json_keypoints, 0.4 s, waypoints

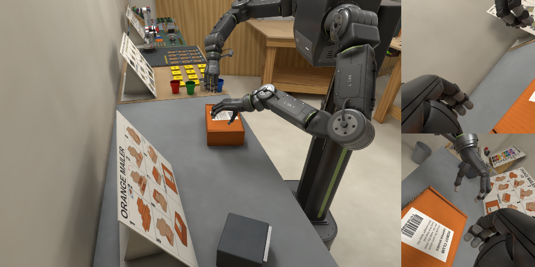R 450 -63 973, 2 7 -100, 10 99 7, 49, tips 13 9 104, 18 70 105, 3 70 105, -10 70 102, -23 73 92. L 434 134 937, 42 -12 -90, -87 24 -44, 52, tips 14 -3 104, 18 -68 105, 3 -68 105, -11 -68 102, -23 -69 91. Base. Camera 518 1003 1463, 0 -82 -57, -100 1 -1
{"right": {"points": [448.0, -71.0, 1092.8, 447.1, -96.9, 970.6, 453.8, -28.3, 975.6], "thumb": [12.5, 8.5, 104.5], "index": [17.7, 70.4, 105.4], "middle": [3.5, 70.0, 105.1], "ring": [-10.4, 70.3, 102.5], "little": [-23.1, 72.7, 91.7]}, "left": {"points": [383.0, 148.0, 1045.3, 402.4, 142.4, 921.6, 464.8, 125.4, 953.1], "thumb": [13.6, -3.4, 104.5], "index": [17.6, -67.7, 105.5], "middle": [3.2, -68.2, 105.3], "ring": [-10.7, -68.5, 102.4], "little": [-22.8, -69.0, 91.4]}, "base": [0.0, 0.0, 0.000]}

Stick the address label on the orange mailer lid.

{"right": {"points": [420.8, -188.8, 1116.3, 415.6, -204.3, 991.1, 443.1, -132.1, 1005.7], "thumb": [12.5, 3.2, 104.5], "index": [17.7, 75.8, 105.4], "middle": [3.4, 75.8, 105.1], "ring": [-10.4, 76.3, 102.5], "little": [-23.1, 75.6, 91.7]}, "left": {"points": [373.4, 229.1, 1087.1, 396.7, 220.7, 963.3, 461.3, 199.0, 1001.7], "thumb": [12.9, -3.2, 104.3], "index": [17.6, -75.2, 105.5], "middle": [3.2, -75.4, 105.3], "ring": [-10.7, -75.7, 102.5], "little": [-22.9, -75.9, 91.5]}, "base": [0.1, 0.1, 0.000]}
